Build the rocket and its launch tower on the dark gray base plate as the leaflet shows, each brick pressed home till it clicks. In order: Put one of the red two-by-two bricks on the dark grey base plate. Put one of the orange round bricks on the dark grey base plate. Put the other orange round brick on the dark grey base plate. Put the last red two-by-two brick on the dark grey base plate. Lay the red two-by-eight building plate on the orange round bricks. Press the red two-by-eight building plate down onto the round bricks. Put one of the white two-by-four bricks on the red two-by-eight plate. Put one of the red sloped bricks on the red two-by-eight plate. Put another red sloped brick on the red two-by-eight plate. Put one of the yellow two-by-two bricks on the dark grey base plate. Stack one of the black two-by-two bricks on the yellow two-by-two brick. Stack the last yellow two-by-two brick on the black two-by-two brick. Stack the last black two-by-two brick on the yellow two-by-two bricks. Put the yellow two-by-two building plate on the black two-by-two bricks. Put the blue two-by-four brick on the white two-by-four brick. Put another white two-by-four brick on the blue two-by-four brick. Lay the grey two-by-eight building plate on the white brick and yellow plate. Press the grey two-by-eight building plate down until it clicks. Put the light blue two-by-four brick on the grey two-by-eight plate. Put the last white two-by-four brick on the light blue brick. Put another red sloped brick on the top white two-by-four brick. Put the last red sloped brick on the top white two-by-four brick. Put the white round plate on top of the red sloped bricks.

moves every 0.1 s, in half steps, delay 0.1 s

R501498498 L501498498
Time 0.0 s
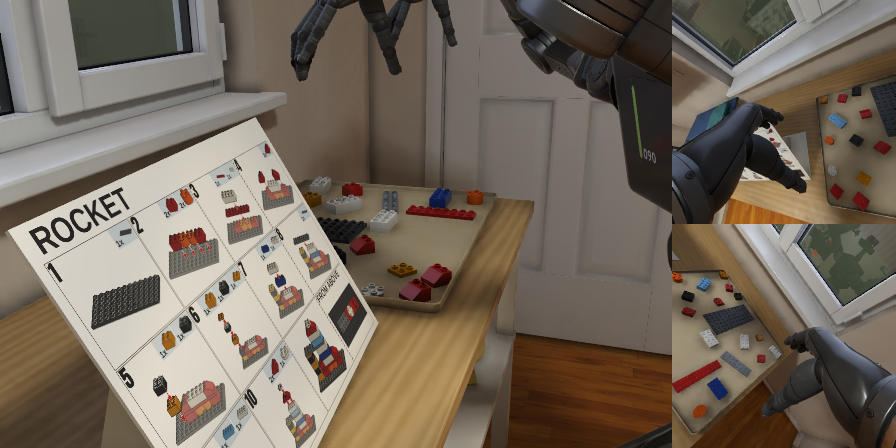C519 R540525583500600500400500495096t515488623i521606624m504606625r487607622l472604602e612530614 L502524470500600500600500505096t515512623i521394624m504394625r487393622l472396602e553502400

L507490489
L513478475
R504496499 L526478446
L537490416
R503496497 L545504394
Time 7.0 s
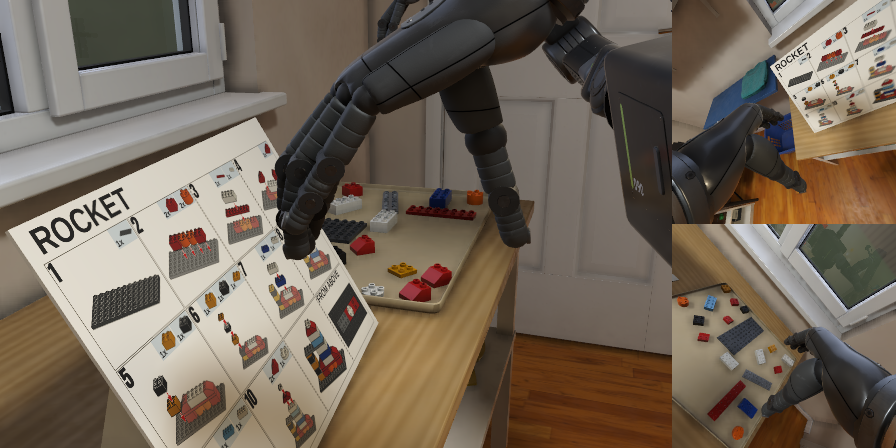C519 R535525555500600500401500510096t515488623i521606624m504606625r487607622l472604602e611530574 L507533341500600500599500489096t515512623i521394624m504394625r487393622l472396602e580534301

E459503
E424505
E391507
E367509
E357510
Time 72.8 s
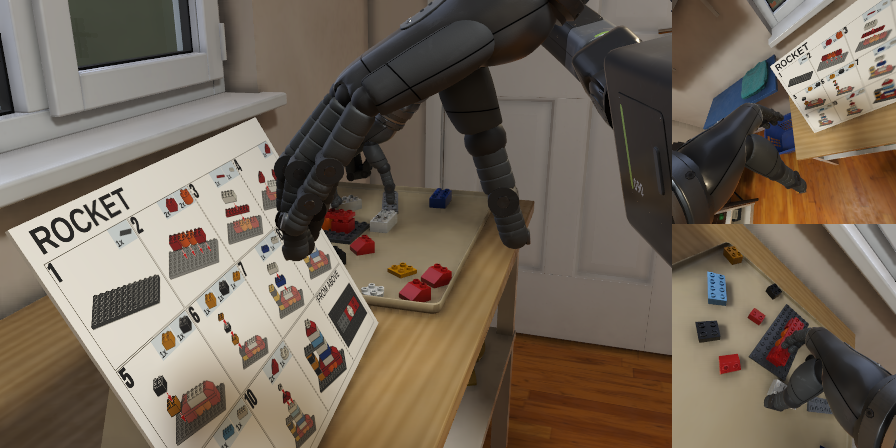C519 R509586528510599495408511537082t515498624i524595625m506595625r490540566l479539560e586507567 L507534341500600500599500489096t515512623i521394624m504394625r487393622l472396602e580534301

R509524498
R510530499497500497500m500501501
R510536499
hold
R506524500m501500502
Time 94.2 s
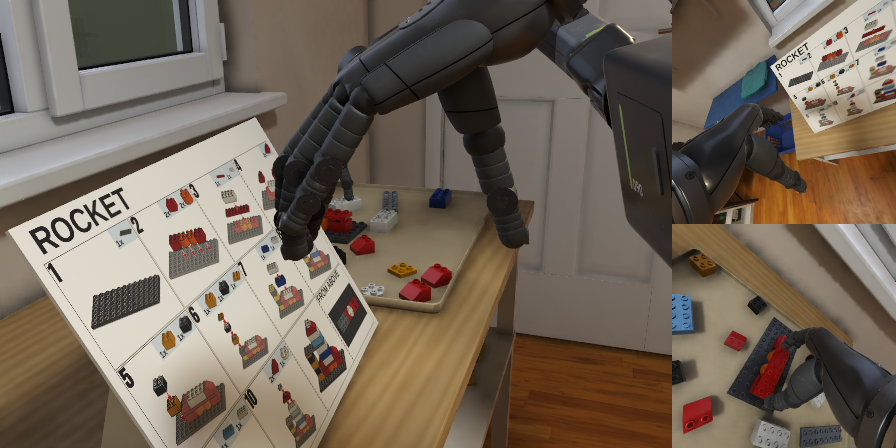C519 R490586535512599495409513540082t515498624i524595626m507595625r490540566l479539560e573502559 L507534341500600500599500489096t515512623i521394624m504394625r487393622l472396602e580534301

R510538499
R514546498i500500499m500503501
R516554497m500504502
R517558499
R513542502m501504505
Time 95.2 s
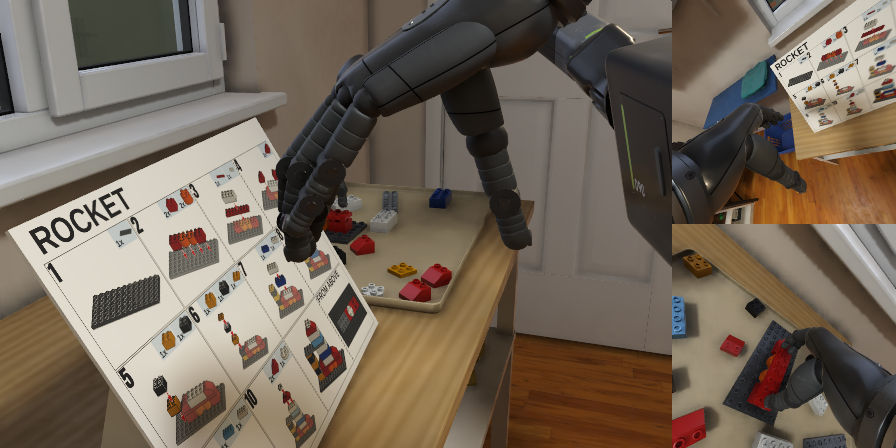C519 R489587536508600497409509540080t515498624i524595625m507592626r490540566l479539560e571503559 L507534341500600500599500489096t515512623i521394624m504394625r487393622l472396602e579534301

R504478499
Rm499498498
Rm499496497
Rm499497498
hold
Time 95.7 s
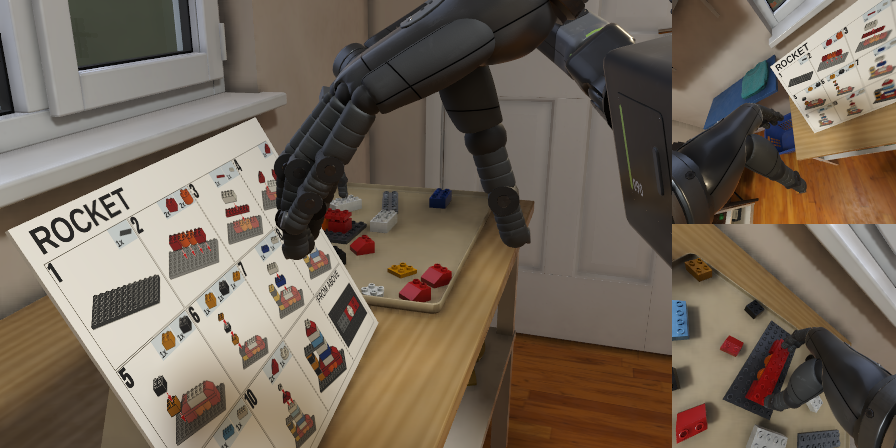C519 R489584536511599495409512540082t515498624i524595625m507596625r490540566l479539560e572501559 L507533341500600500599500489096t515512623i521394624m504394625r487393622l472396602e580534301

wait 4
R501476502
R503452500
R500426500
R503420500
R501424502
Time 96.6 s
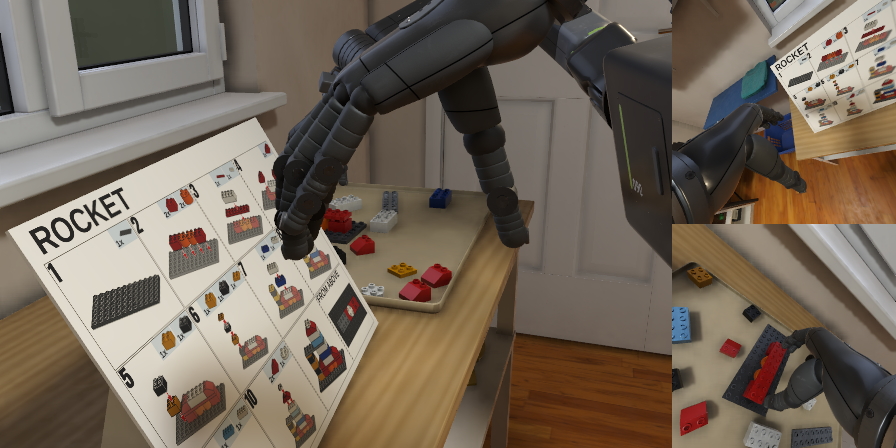C519 R489577536511599495409512540082t515498624i524595625m507596625r490540566l479539560e575499559 L507533341500600500599500489096t515512623i521394624m504394625r487393622l472396602e580534301

R503438500
R502464499
R502484499
R501496502
hold
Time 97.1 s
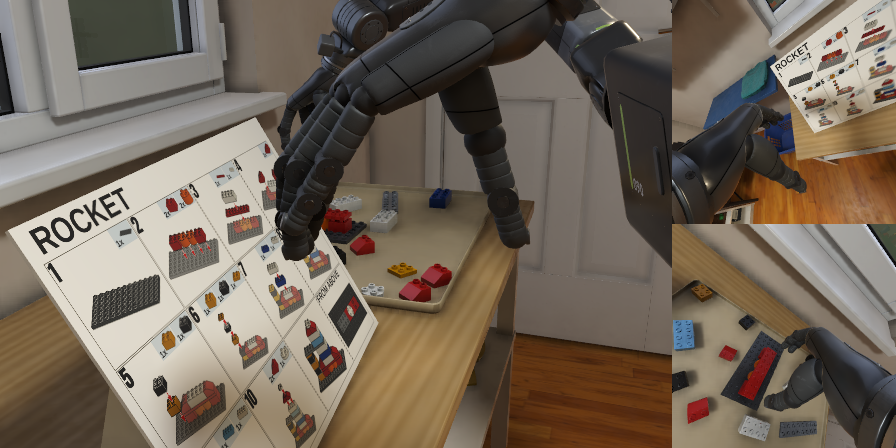C519 R489565536511599495409513540082t515498624i524595625m507596625r490540566l479539560e578496558 L507534341500600500599500489096t515512623i521394624m504394625r487393622l472396602e580534301

hold
hold
R504496505
R506494513501502502500
R509488526
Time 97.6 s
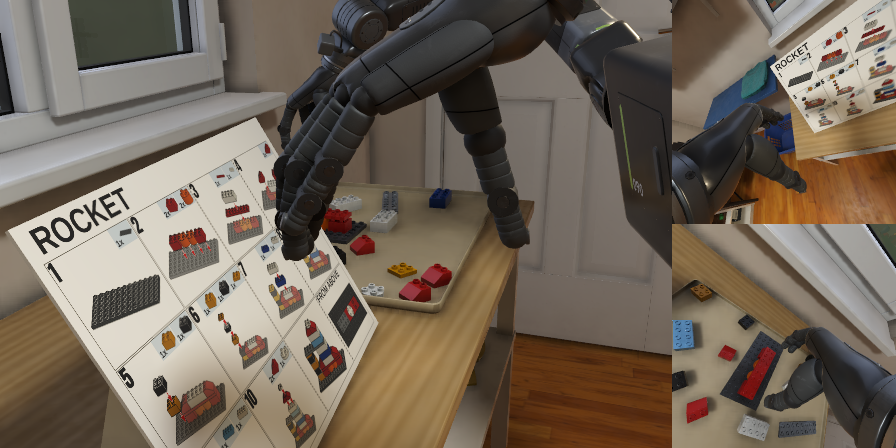C519 R489564536511599495409513540082t515498624i524595625m507596625r490540566l479539560e578496558 L507534341500600500599500489096t515512623i521394624m504394625r487393622l472396602e580534301

R514484538503504503500
R519480550503504503500e532502513
R525478557503504503500e539500512
R529476565503506503500e544500512
R534476571503506503500e548508517
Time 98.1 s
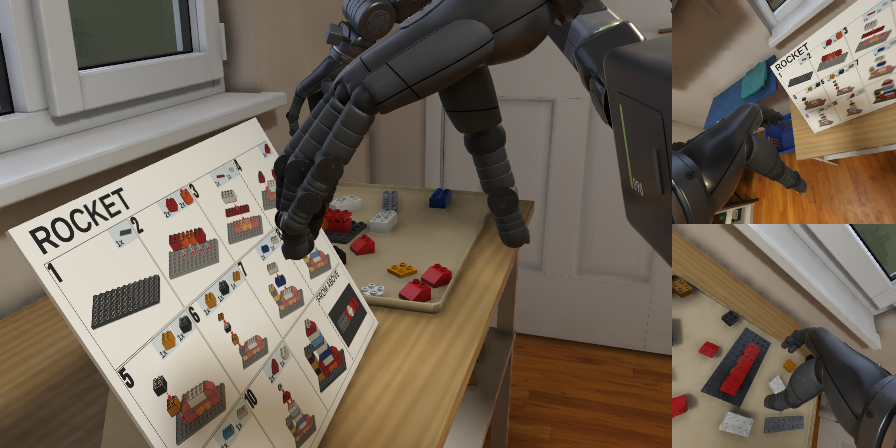C519 R493561547509600496410510543082t515498624i524595625m507596625r490540566l479539560e584496561 L507534341500600500599500489096t515512623i521394624m504394625r487393622l472396602e580534301

R539478574501506502500e554514520
R545482575500506503500e556520520
R549486577e559526521
R551492572497504503500e559532521
R550498568496502501500e556538520
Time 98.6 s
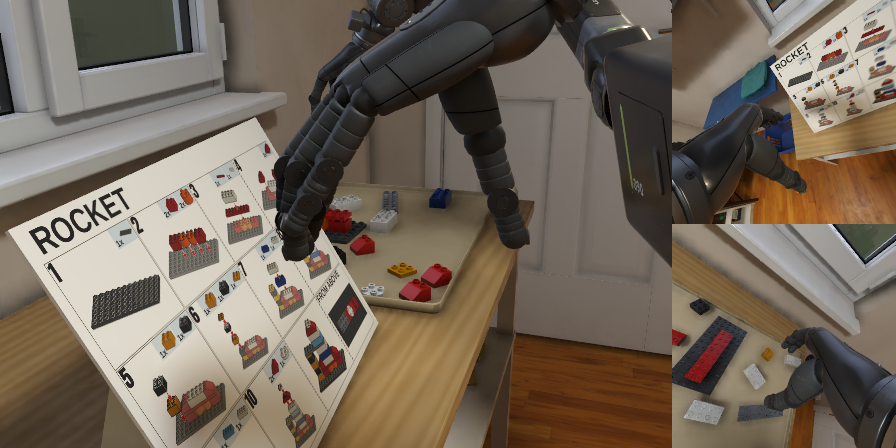C519 R502557564507600496412508547082t515498624i524595625m507596625r490540566l479539560e598500565 L507534341500600500599500489096t515512623i521394624m504394625r487393622l472396602e580534301

R550508560493500501500e554546520
R545516551493496501500e548554520
R539524540490492501500e540558519
R532530528488488502500e531566518
R523536515488484502500e524566516
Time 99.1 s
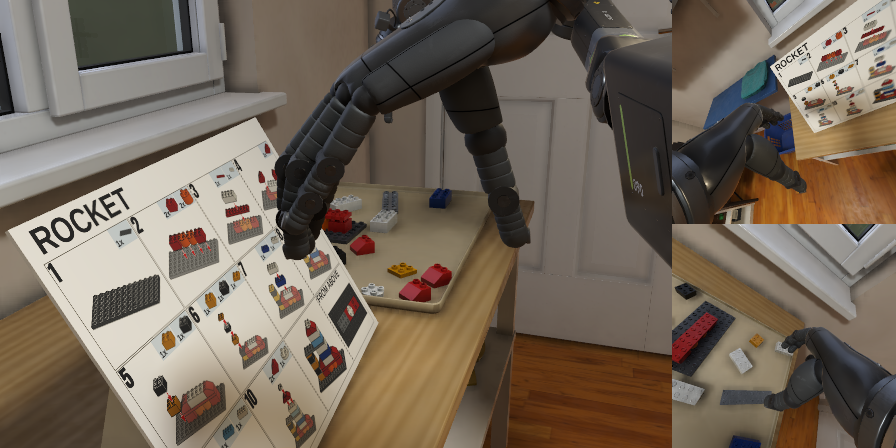C519 R513560576505599489411510544082t515498624i524595625m507596625r490540566l479539560e610512570 L507533341500600500599500489096t515512623i521394624m504394625r487393622l472396602e580534301

R513540500488480502500e513572515
R501538489490476503500e496572514
R491538477490472503500e486572512
R479534466491470505500e477566509
R471528456494466505500
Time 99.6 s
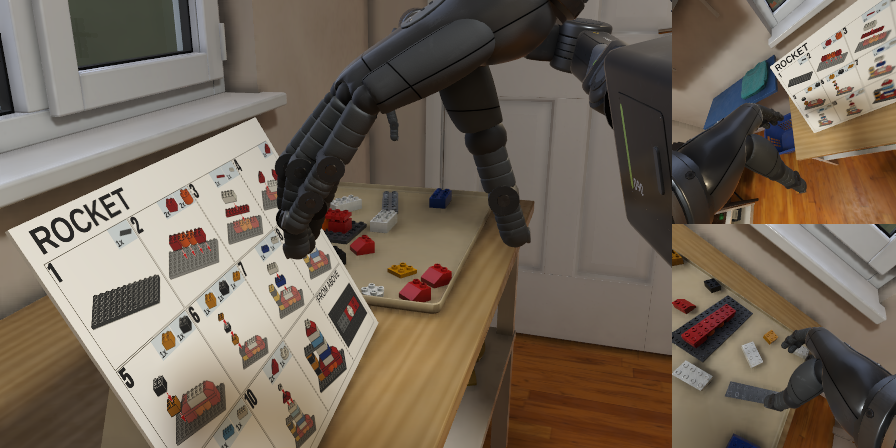C519 R514569575505598481404510526082t515498624i524595625m507596625r490540566l479539560e613529574 L507533341500600500599500489096t515512623i521394624m504394625r487393622l472396602e580534301

R463522447497464505500
R461514441498462507500e453546503
R457508437501462507500e448532500
R456498435502460509500e445522497
R454492434505460509500e441520495
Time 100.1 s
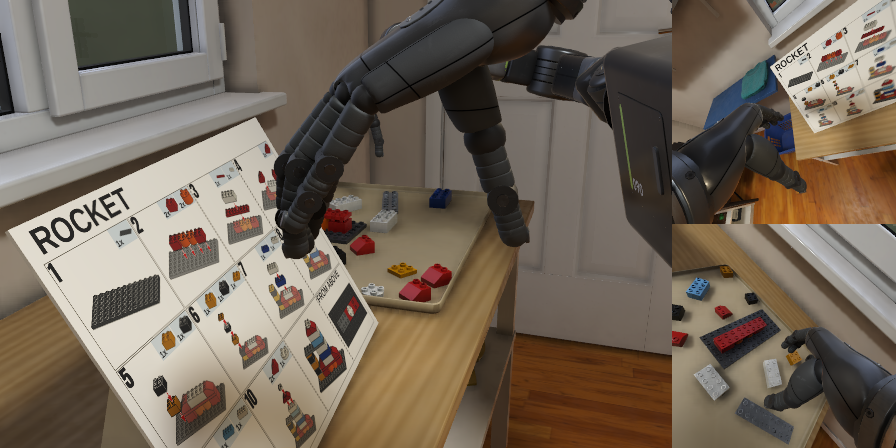C519 R505574562506598481400506496082t515498624i524595625m507596625r490540566l479539560e603541575 L507533341500600500599500489096t515512623i521394624m504394625r487393622l472396602e580534301

R457486437506462508500e442510494
R461482439509464508500e444502492
R464478442509466508500e448498491
R469476448511470509500e453496490
R473476452509472508500e458490491
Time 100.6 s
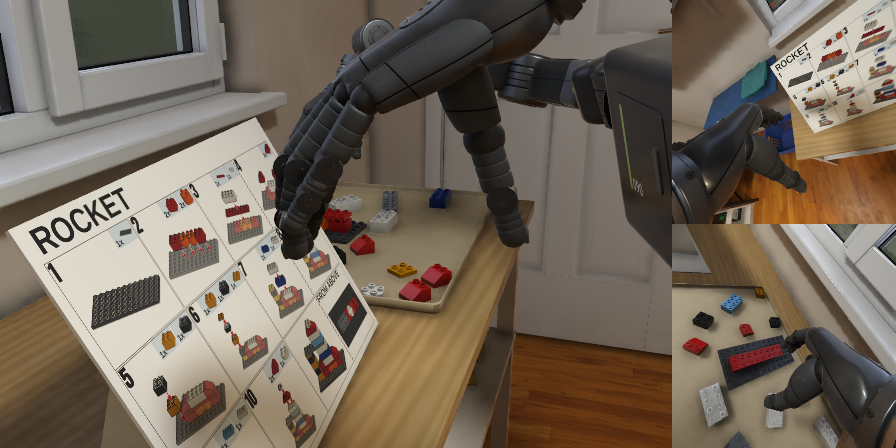C519 R494571547505599489406501466082t515498624i524595625m507596625r490540566l479539560e589543573 L507533341500600500599500489096t515512623i521394624m504394625r487393622l472396602e580534301

R478478458511476507500e461486491
R480478464510478505500e467488492
R484480472510482505500e476488494
R489482478507486505500e479488494
R493486482505490503500e486490496
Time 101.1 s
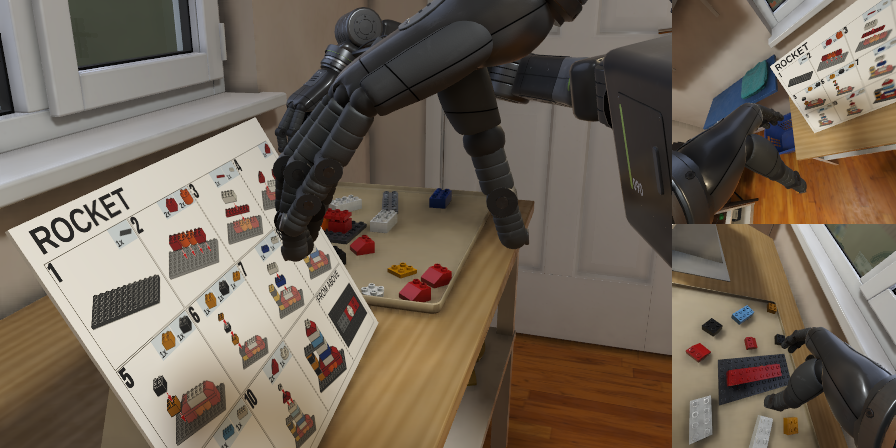C519 R489566539501600498414500449082t515498624i524595625m507596625r490540566l479539560e580541571 L507534341500600500599500489096t515512623i521394624m504394625r487393622l472396602e580534301

R495490488503494503500
R499496496501496502500
hold
R503498500
hold
hold
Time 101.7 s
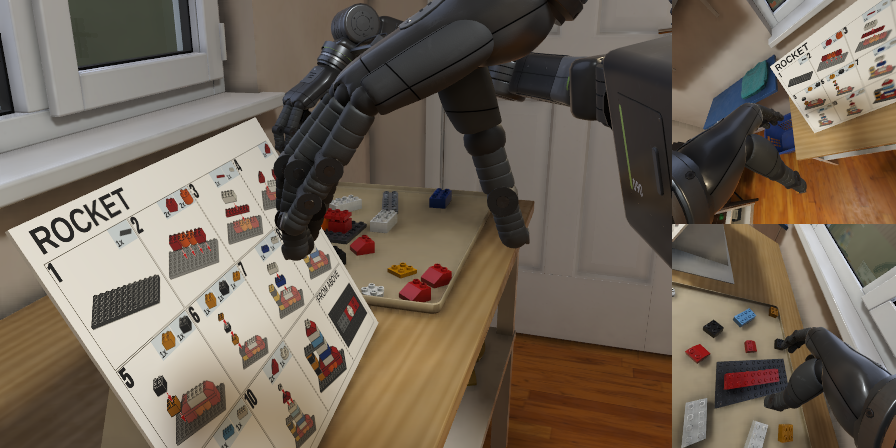C519 R488565537500600500416500446082t515498624i524595625m507596625r490540566l479539560e578539571 L507534341500600500599500489096t515512623i521394624m504394625r487393622l472396602e580534301

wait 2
Ri500501500m500498500
Rt500497500i498504500m499484496
Rt500494500i494508500m498464482
Rt500491499i493507499m499455461
Rt500493499i494506499m501467457
Rm501486469
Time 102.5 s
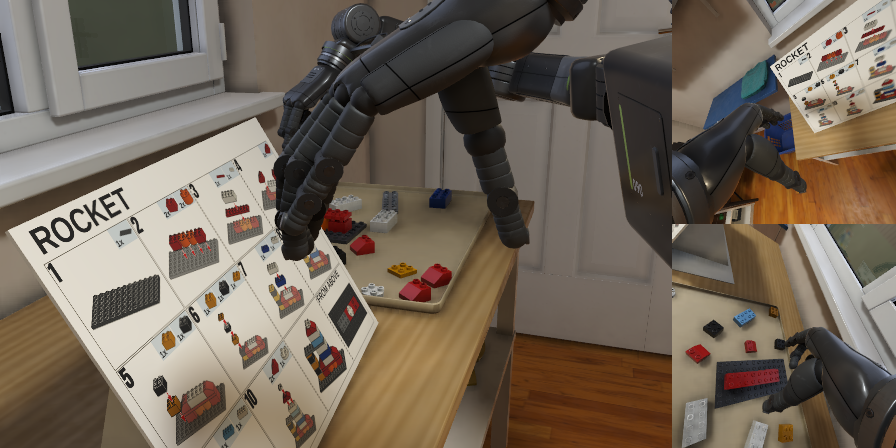C519 R488565537500600500416500446072t515490624i517603625m505551596r490540566l479539560e578539571 L507534341500600500599500489096t515512623i521394624m504394625r487393622l472396602e580534301

hold
hold
hold
R500484500500496500500t500501500i500495501
R500474500500492500500t500506501i500487502
R499486498500486500500t500511501i500483497
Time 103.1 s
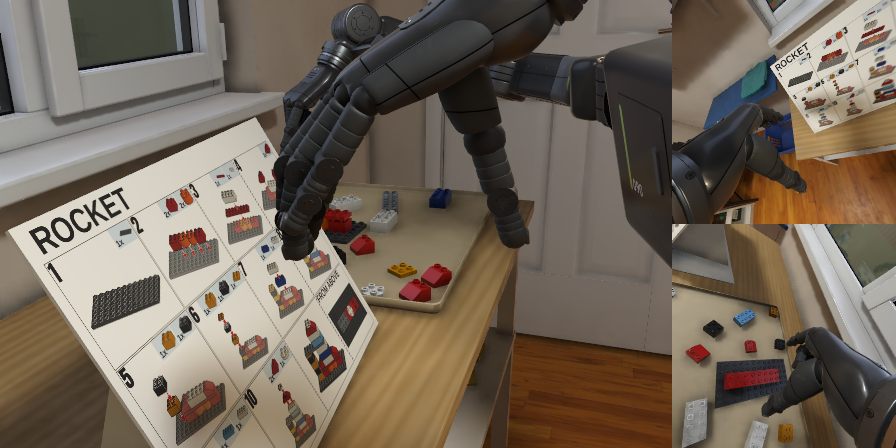C519 R488564537500600500416500445071t515488623i515604624m506544575r490540566l479539560e578539570 L507534341500600500599500489096t515512623i521394624m504394625r487393622l472396602e580534301

R500510500500480500500t500513500i500485493
R500530500500476500500t500512496i500488486
R501534502500474500500t500512489i501489486
R502536499500474500500t501512484i500497493
R503534500500472500500t501510486i501497496
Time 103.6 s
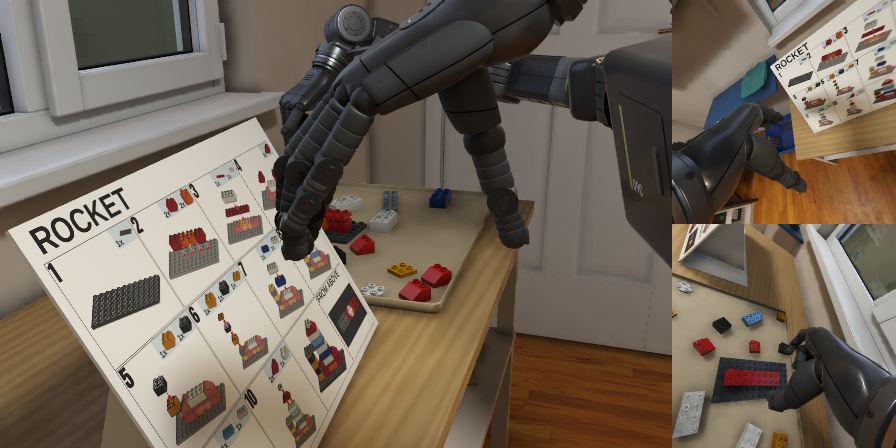C519 R487567537500600500426500433039t515507620i516579611m506544575r490540566l479539560e576540570 L507534341500600500599500489096t515512623i521394624m504394625r487393622l472396602e580534301

R502534499500472500500t499502499i500498498m500500499
R501534502500472500500t499506502i501491496m500500497r500500498l500500498
R503536500500472500500t500502498i500499500m500499500r500500501l499500500
R503536500500474500500t500506496i500495499m500499499r500500499l500500499
R502536499501476502500t500496497i499503501m500500501r500500501l500500501
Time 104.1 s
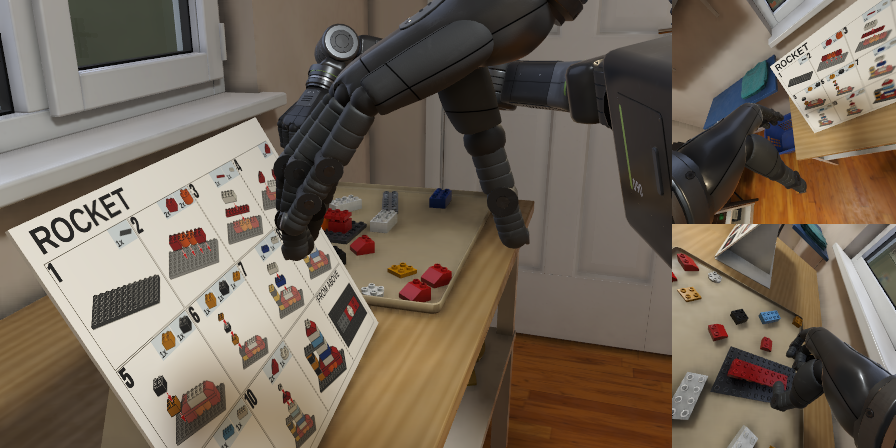C519 R487575537500600500443500418024t516518610i517572606m506544573r490540565l479539559e573544568 L507534341500600500599500489096t515512623i521394624m504394625r487393622l472396602e580534301

R500534500500478500500t500499499i500501501
R500534500500484500500i499504501
R501530502500488500500
R503522500i500501500
R503510500
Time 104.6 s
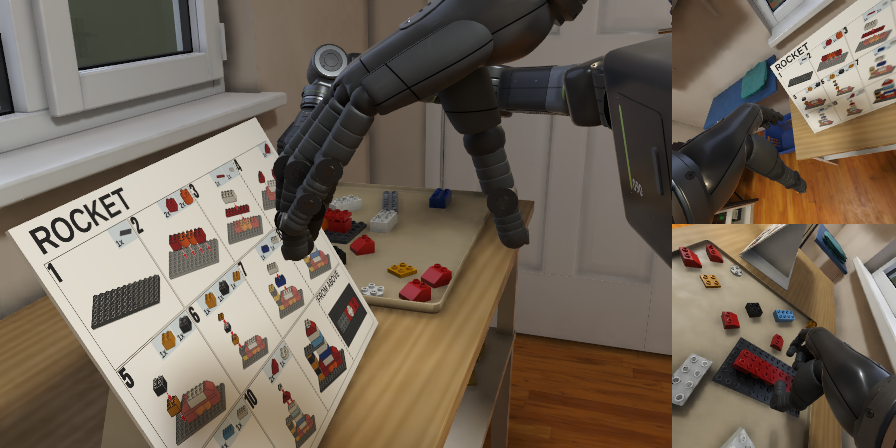C519 R487584537500600500457500410026t516518607i516575608m506544574r490540566l478539560e570547567 L507534341500600500599500489096t515512623i521394624m504394625r487393622l472396602e580534301

hold
hold
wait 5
R502504499498500501500e501496502
R500514497
R502524499
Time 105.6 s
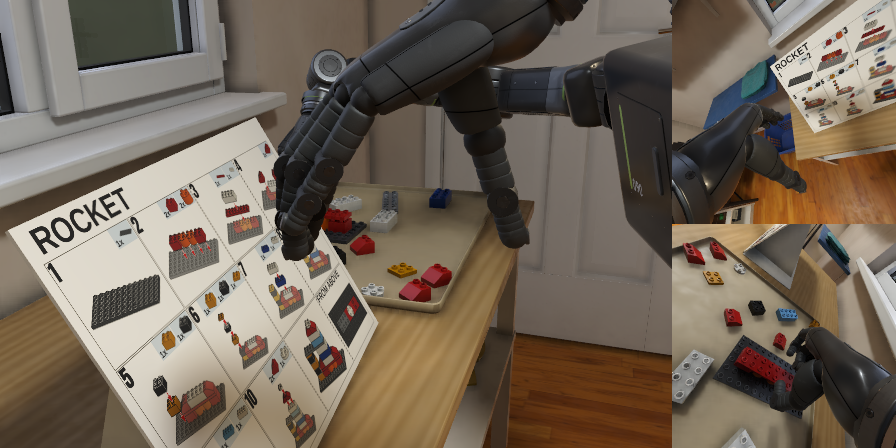C519 R487586537500600500458500409026t516518607i516575608m506544574r490540566l478539560e570548567 L507534341500600500599500489096t515512623i521394624m504394625r487393622l472396602e580534301

R502532499
R500532500
R501528502
R501520502
R503514500t500503500i500497500
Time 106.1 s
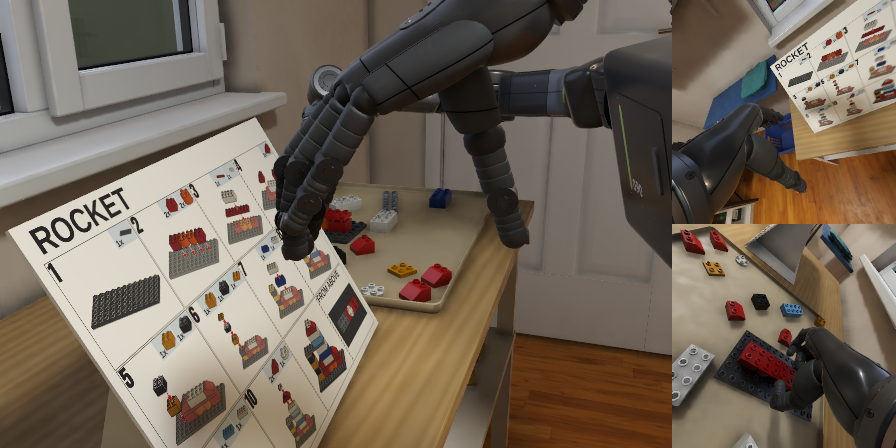C519 R487593537500600500458500409026t516518607i516575608m506544574r490540566l478539560e570550567 L507534341500600500599500489096t515512623i521394624m504394625r487393622l472396602e580534301

Rt501505499i501495500
R502502499i501495500
Rt501503500i501495500
Ri500495500
Ri500495500
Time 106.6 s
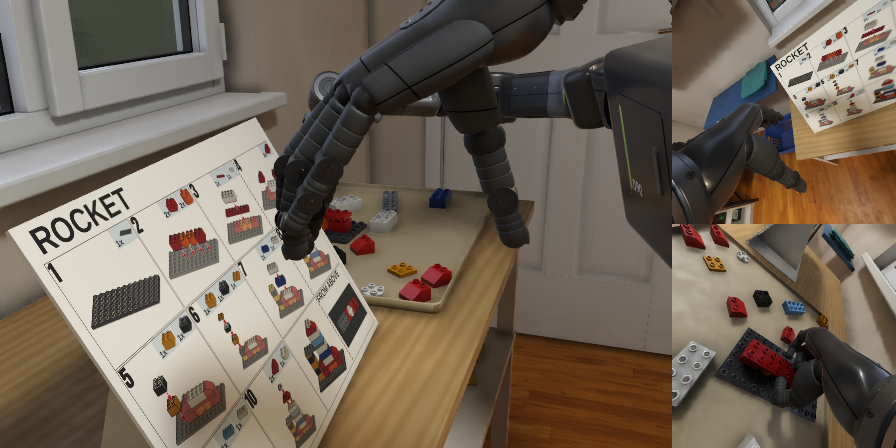C519 R487595537500600500458500409019t517523606i517570608m506544574r490540566l478539560e571550567 L507534341500600500599500489096t515512623i521394624m504394625r487393622l472396602e580534301

Rt500503500i500495500
Rt500504500i500495500
Rt500501499i500498499
Rt500503498i501496498m500500499r500500498l501500499
Rt500506497i501494496m500500497r500500497l501500497
hold
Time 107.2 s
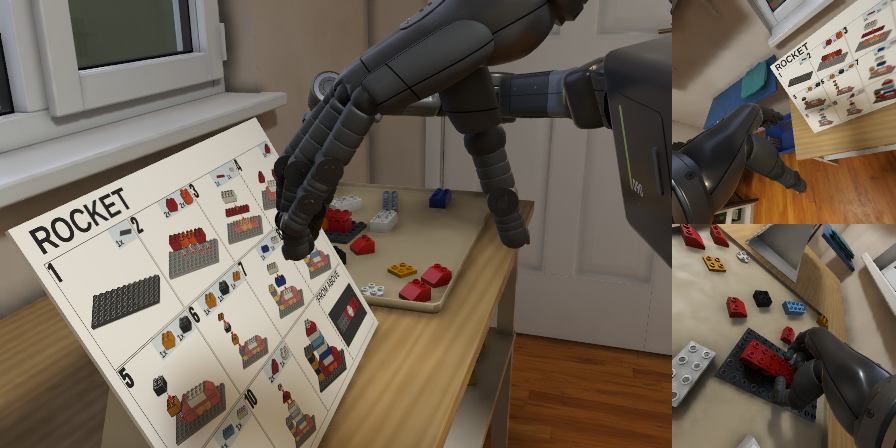C519 R487595537500600500458500409016t517524607i517566608m506544574r490540565l479539559e571550567 L507534341500600500599500489096t515512623i521394624m504394625r487393622l472396602e580534301

Ri501493497m500500497r500500497l501500497
Rm500500497r500500497
R503496500m500500497l501500498
R503490500m500500497r500500497l500500498
R501484502
